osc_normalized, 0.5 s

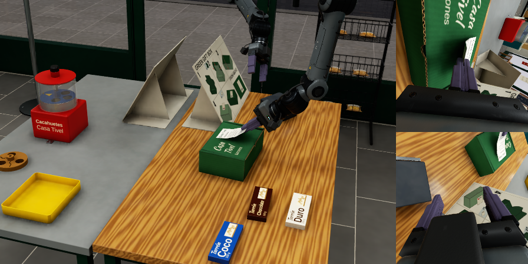R 153 129 189, 26 66 -71, 71 36 60, 80. L 306 454 127, 62 -45 -64, 53 -37 76, 0. Base. Camera 866 1945 948, -22 -85 -47, -97 24 2

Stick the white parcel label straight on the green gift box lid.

[0.000, 0.000, 0.000, 0.000, 0.000, 0.000, -0.70, -0.018, 0.014, -0.115, 0.000, 0.000, 0.000, 0.65, 0.000, 0.000, 0.000]
